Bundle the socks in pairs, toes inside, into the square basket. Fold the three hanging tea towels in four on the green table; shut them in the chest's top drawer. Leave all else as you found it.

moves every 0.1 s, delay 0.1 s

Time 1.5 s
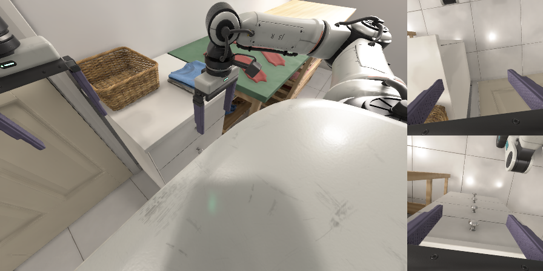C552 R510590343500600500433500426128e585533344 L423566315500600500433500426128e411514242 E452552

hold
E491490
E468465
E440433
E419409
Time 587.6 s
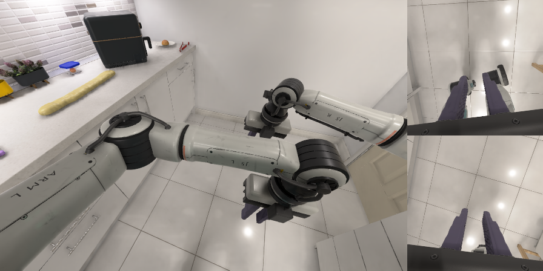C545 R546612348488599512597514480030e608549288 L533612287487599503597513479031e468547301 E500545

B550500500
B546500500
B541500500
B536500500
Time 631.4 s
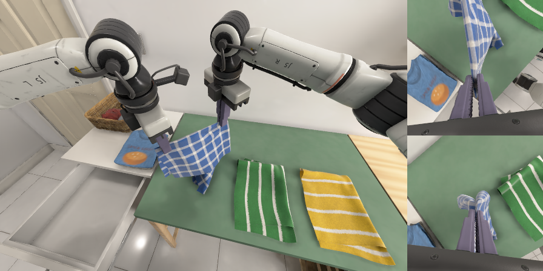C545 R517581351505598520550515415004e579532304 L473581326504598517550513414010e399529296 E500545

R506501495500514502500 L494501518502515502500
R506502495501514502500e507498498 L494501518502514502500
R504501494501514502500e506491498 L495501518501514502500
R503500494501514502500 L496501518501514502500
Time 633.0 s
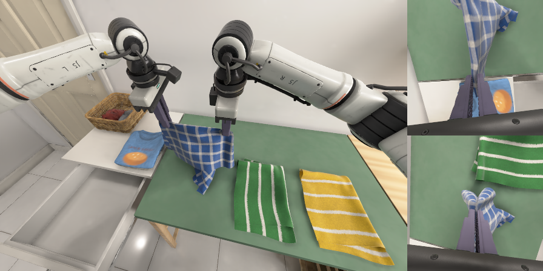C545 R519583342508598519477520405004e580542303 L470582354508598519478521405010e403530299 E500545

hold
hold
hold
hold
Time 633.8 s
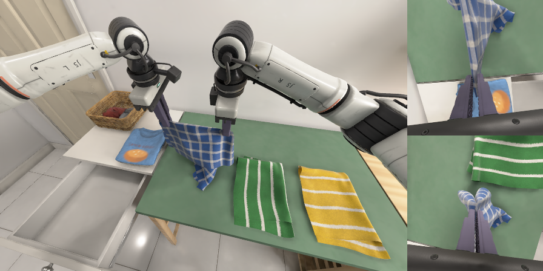C546 R519583342508598519477520405004e580542303 L470583354508598519478521405010e403530298 E500545

B447500500
B442500500
B441500500
B445500500
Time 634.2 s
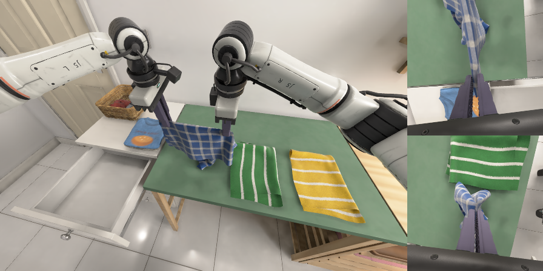C545 R519582342508598519477521405004e580542304 L470582354508598520478521405010e403530299 E500545

B452500500
B461500500
B473500500
B488500500
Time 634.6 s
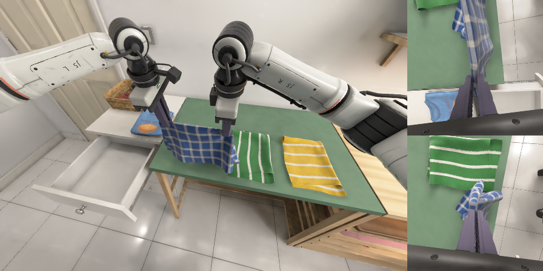C545 R519582342508598520477521405004e580543304 L470582354508598520478522405010e403530299 E500545

B498500503
B502500509
B501500516
B500500523
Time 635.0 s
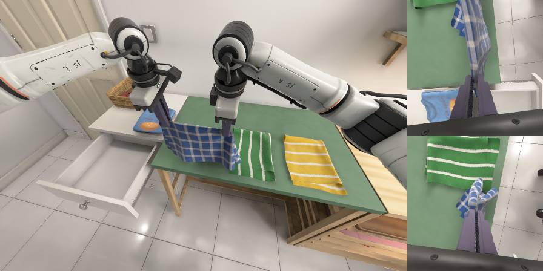C545 R520583342508598519477521405004e580542303 L470582354508598520478521405010e403530298 E500545

R499499499 L499500499 B499500531
B499500538
R499500500 L499500500 B499500545
B500500551
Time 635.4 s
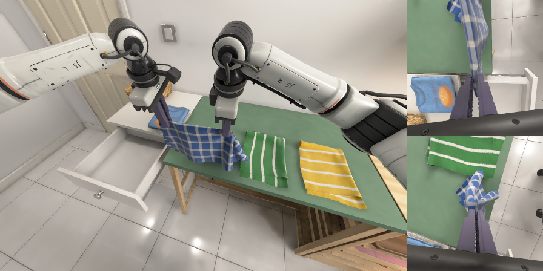C545 R519582342508598519477521405004e579542304 L469582354508598520478521405010e403530298 E500545

L499500500 B500500556
L499500500 B500500561
B500500566
B500500571
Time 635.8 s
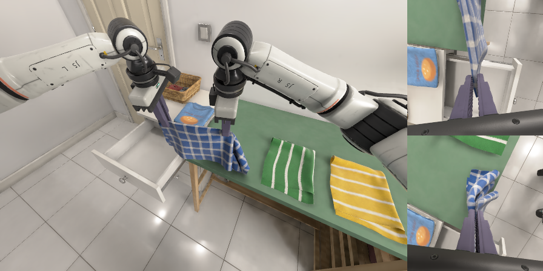C545 R519582342508598519477521405004e579542304 L469582354508598520478521405010e403530298 E500545

R499500500 B500500574
L499500500 B500500577
B500500579
R500499500500499500500 B500500580
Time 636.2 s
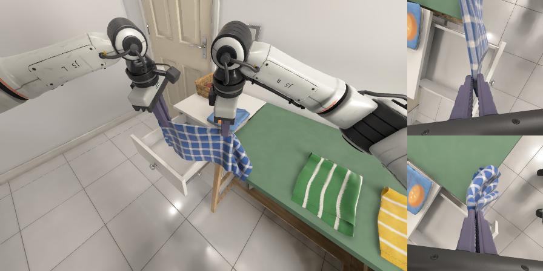C545 R519583342508598519477520405004e579542304 L469582354508598520478521405010e403530298 E500545

B500500581
B500500581
B500500581
B500500579
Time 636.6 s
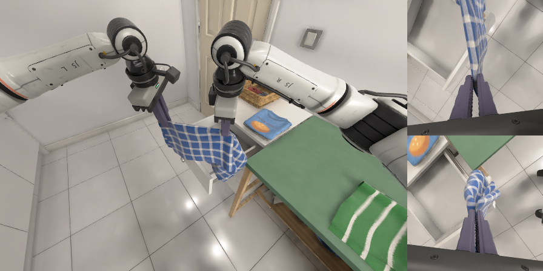C545 R519582342508598519478520405004e579542304 L469582354508598520478521405010e403530298 E500545

B500500577
B500500574
B500500571
R501500500 B500500566
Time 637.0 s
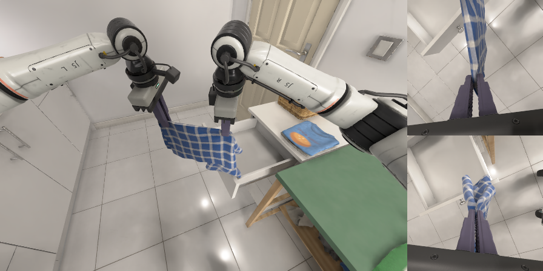C545 R519582342508598519478520405004e579542304 L469582354508598520478521405010e403530298 E500545

B500500562
B500500557
B500500551
L501500500 B500500544
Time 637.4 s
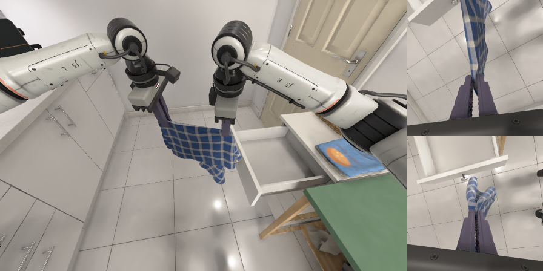C545 R519582342508598519478520405004e579542304 L469582354509598520478521405010e403530298 E500545

B500500538
R501500500 B500500531
B500500524
R501500500 B500500516
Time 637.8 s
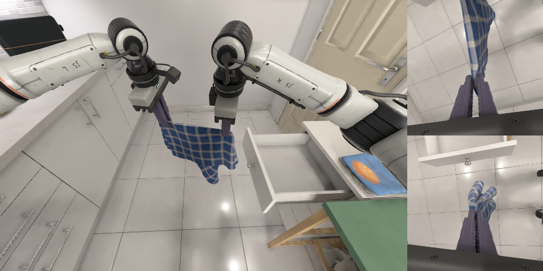C545 R519582342508598519478520405004e579542304 L469582354508598520478521405010e403530298 E500545

R502500499500501500500 L501500500 B500500509
B502500503
B508500500
R500500501 L500500501 B516500499
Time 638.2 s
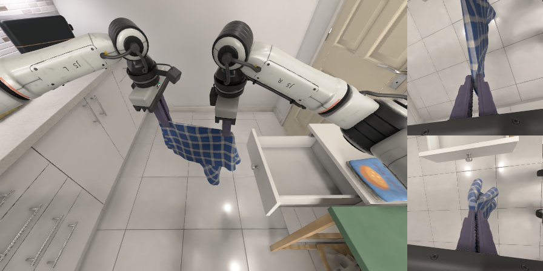C545 R520582342509598519477521405004e580542304 L470582354508598520478521405010e403531299 E500545

B526500500
B535500500
B543500500
B549500500
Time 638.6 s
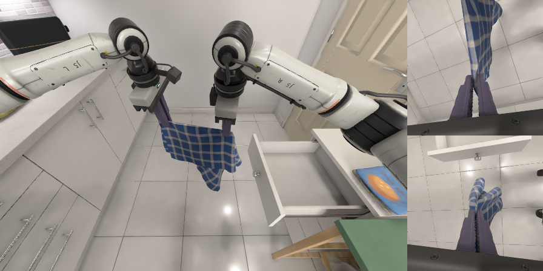C545 R520582342509598519477521405004e580542304 L470582354508598520478521405010e403530299 E500545

B555500500
B560500500
B564500500
B566500500
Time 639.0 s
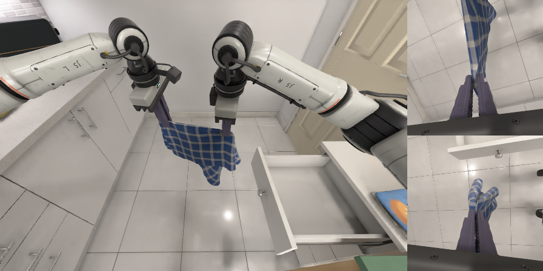C545 R519582342509598519477521405004e580542304 L470582354508598520478521405010e403530299 E500545

B567500500
B567500500
B565500500
B562500500
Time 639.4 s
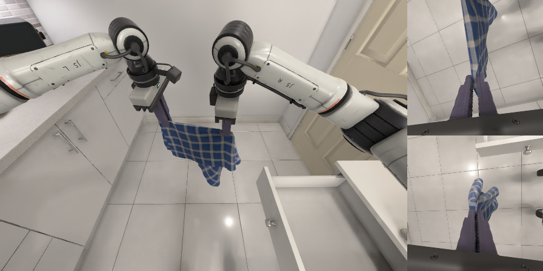C545 R519582342509598519477520405004e580542303 L470582354508598520478521405010e403530298 E500545

B558500500
B553500500
B547500500
B540500500
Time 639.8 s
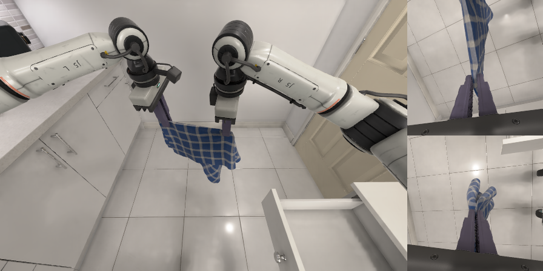C546 R519583342509598519477520405004e579542303 L470582354508598520478521405010e403530298 E500545

B532500500
B524500500
B515500500
hold
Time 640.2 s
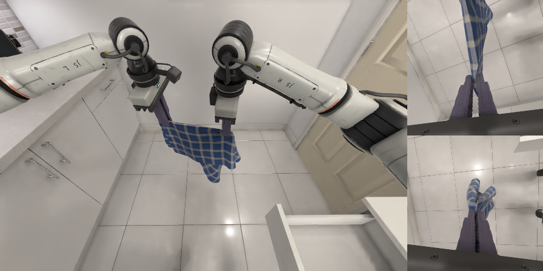C546 R519583342509598519477520405004e579542303 L470582354508598519478521405010e403530298 E500545

B500500496
B499500489
B500500481
B501500473
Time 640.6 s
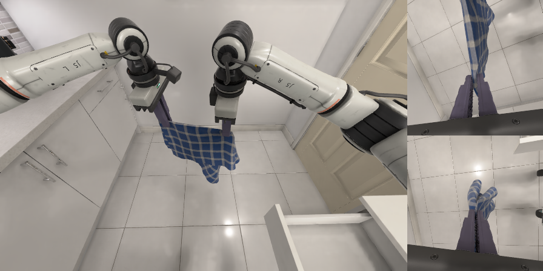C545 R519582342509598519477520405004e580542304 L470582354508598520478521405010e403530299 E500545

R501500500 L501500500 B501500466
B500500459
R501500500 B500500453
R501500500 B500500447
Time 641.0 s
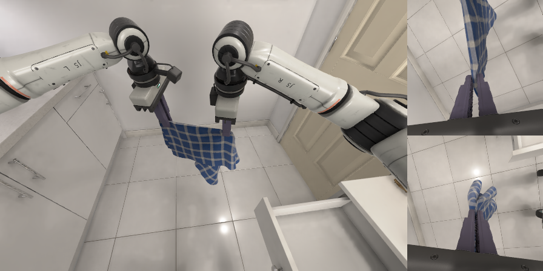C545 R520582342509598519477520405004e580542304 L470582354508598520478521405010e404530299 E500545

B500500441
L501500500500501500500 B500500436
R501500499 B500500431
B500500427
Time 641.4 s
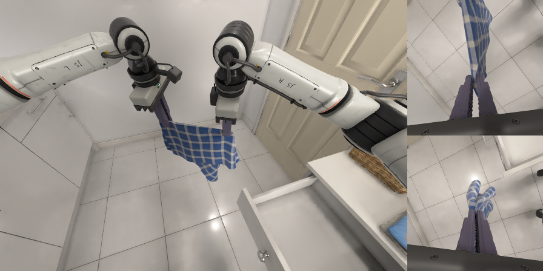C545 R520582342509598519477520405004e580542303 L470582354508598519477521405010e404530299 E500545

B500500425
B500500422
B500500420
B500500419
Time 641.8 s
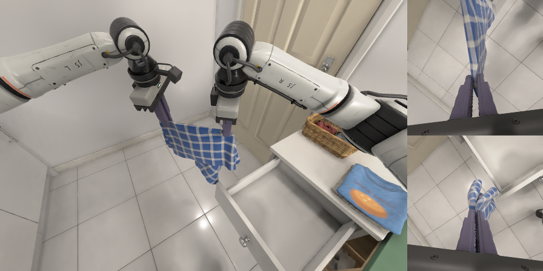C545 R520583342508598519477520405004e580542303 L470582354508598519477521405010e404530299 E500545

B500500419
B500500420
B500500421
B500500423
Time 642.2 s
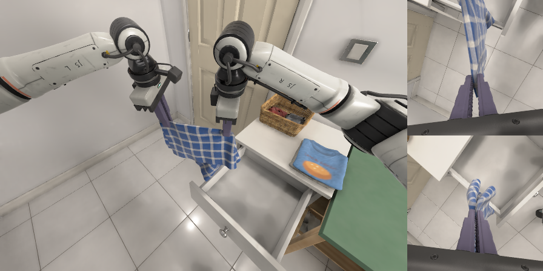C545 R520583342508598519477520405004e580543303 L470582354508598519477521405010e404530299 E500545

B500500426
B500500430
B500500433
B500500438
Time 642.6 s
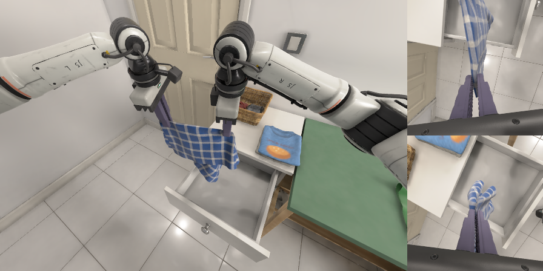C545 R520583342508598519477520405004e580543303 L470582354508598519477521405010e404530299 E500545

B500500444
B500500450
L499500500 B500500455
B500500462
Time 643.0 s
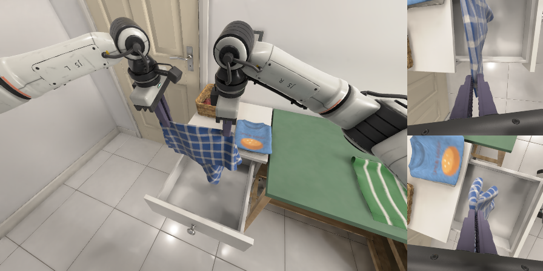C545 R520583342508598519477520405004e580543303 L470582354508598519477521405010e404530299 E500545

R499500500 L499500500 B500500470
B500500477
B500500485
L499500500 B500500492
